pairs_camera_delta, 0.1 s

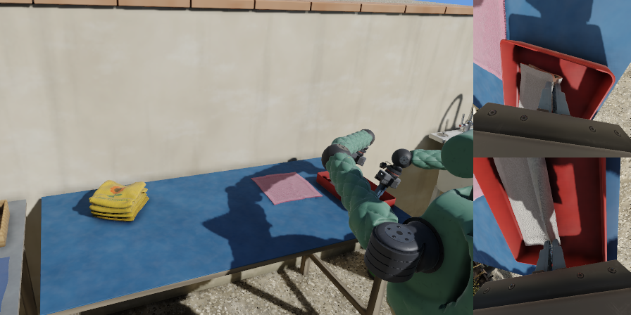R 638 179 1833, -48 84 26, 80 30 52, 4. L 552 86 2025, -44 88 17, 81 30 51, 5. Base. Camera 1736, 5 -91 -41

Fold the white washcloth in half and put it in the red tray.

R: position x=+12 y=+11 z=+11 rotation rx=-0.5 ry=-0.2 rz=+0.5 grip=-4 | L: position x=+12 y=+11 z=+11 rotation rx=+0.0 ry=-0.3 rz=+0.8 grip=+2 | base forward=+0 left=+0 turn_left=+0.0
